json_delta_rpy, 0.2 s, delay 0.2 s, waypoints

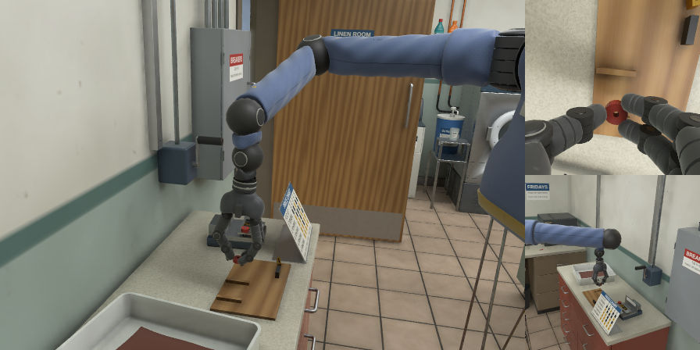R 714 -252 115, 8 0 -100, -98 19 -8, 13, tips 0 -18 177, 15 18 178, -15 17 178. Camera 676 746 650, -2 -95 -30, -100 1 3

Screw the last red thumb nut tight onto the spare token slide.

{"arm": {"position": {"x": -6.5, "y": -72.6, "z": 45.6}, "rotation": {"roll": 4.4, "pitch": -11.3, "yaw": -22.7}, "grip": 0.00, "thumb": {"thumb_x": 0.0, "thumb_y": 11.0, "thumb_z": -5.0}, "index": {"index_x": 0.0, "index_y": -10.0, "index_z": -4.0}, "middle": {"middle_x": 0.0, "middle_y": -9.0, "middle_z": -3.0}}}
